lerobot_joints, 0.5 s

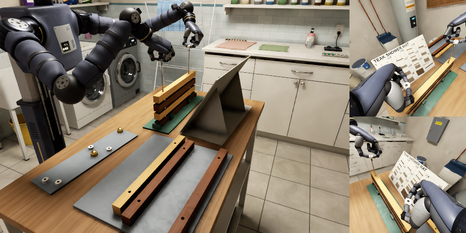R joints 61 28 -39 105 58 -87 49, 565 -57 287, -9 38 -92, 97 23 0, 7, tips 18 31 106, 18 61 108, 6 45 65, -10 43 58, -22 41 53. L joints 74 37 -47 66 92 -82 -7, 644 205 287, -23 -31 -92, -80 60 0, 7, tips 17 -31 107, 18 -61 108, 7 -45 63, -10 -43 56, -22 -42 51. Torso joints 755. Base. Camera 785 -1032 550, -15 88 -46, 99 17 -1
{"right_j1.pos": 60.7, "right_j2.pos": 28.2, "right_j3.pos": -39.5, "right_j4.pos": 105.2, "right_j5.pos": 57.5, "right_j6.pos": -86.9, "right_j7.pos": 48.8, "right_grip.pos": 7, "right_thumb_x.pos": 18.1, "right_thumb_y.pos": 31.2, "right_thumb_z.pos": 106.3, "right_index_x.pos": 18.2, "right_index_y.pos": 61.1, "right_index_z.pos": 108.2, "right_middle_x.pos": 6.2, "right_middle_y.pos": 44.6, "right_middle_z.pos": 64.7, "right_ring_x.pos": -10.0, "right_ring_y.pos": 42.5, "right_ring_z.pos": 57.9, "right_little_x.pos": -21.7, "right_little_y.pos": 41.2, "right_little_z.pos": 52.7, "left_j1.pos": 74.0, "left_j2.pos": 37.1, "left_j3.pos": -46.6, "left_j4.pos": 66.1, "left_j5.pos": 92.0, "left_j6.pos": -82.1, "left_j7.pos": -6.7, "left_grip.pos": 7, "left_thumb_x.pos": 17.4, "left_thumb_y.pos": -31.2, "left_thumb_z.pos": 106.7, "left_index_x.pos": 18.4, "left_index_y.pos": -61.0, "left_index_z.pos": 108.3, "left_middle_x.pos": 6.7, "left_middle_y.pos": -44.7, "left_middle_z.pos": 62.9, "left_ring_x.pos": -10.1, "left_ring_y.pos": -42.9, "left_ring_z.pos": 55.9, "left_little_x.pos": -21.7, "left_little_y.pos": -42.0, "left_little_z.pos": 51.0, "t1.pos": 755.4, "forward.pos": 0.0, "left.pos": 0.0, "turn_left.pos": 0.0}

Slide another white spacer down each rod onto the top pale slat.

{"right_j1.pos": 59.8, "right_j2.pos": 28.3, "right_j3.pos": -39.8, "right_j4.pos": 105.3, "right_j5.pos": 57.0, "right_j6.pos": -86.2, "right_j7.pos": 48.7, "right_grip.pos": 0, "right_thumb_x.pos": 17.5, "right_thumb_y.pos": 33.7, "right_thumb_z.pos": 104.9, "right_index_x.pos": 19.0, "right_index_y.pos": 56.1, "right_index_z.pos": 106.3, "right_middle_x.pos": 6.2, "right_middle_y.pos": 44.6, "right_middle_z.pos": 64.0, "right_ring_x.pos": -10.2, "right_ring_y.pos": 42.5, "right_ring_z.pos": 57.0, "right_little_x.pos": -21.1, "right_little_y.pos": 41.1, "right_little_z.pos": 52.4, "left_j1.pos": 74.0, "left_j2.pos": 37.8, "left_j3.pos": -48.6, "left_j4.pos": 66.4, "left_j5.pos": 93.5, "left_j6.pos": -80.6, "left_j7.pos": -7.0, "left_grip.pos": 0, "left_thumb_x.pos": 17.4, "left_thumb_y.pos": -37.7, "left_thumb_z.pos": 103.5, "left_index_x.pos": 19.9, "left_index_y.pos": -51.7, "left_index_z.pos": 103.3, "left_middle_x.pos": 6.6, "left_middle_y.pos": -44.8, "left_middle_z.pos": 63.6, "left_ring_x.pos": -10.4, "left_ring_y.pos": -43.2, "left_ring_z.pos": 56.2, "left_little_x.pos": -21.3, "left_little_y.pos": -42.1, "left_little_z.pos": 51.1, "t1.pos": 755.1, "forward.pos": 0.0, "left.pos": -0.1, "turn_left.pos": 0.0}
